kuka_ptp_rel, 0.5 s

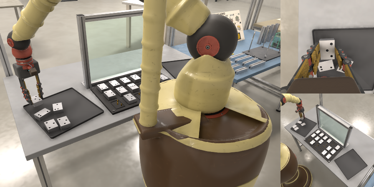R joints -48 54 24 55 0 46 20, 527 556 68, 0 0 -100, 47 -88 0, 41. Torso joints 358. Base. Camera -433 364 648, 80 -28 -54, -31 -95 4

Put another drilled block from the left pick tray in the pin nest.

PTP_REL {A1 0.79, A2 -4.24, A3 1.81, A4 3.99, A5 0.02, A6 -1.50, A7 -0.30}
GRIP(31.4)
